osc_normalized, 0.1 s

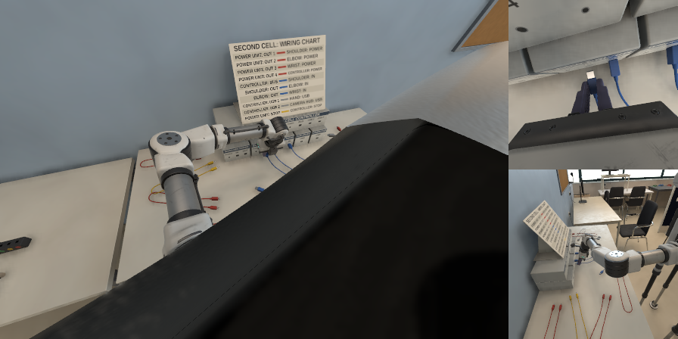R 656 -443 45, 34 -12 -93, -34 -94 0, 14. Base. Head -37 51. Camera 231 -46 637, 50 -38 -78, -60 -80 0

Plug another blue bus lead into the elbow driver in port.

[0.008, -0.004, -0.007, -0.005, 0.005, 0.001, 1.00, 0.000, 0.000, 0.000, 0.000, 0.000]
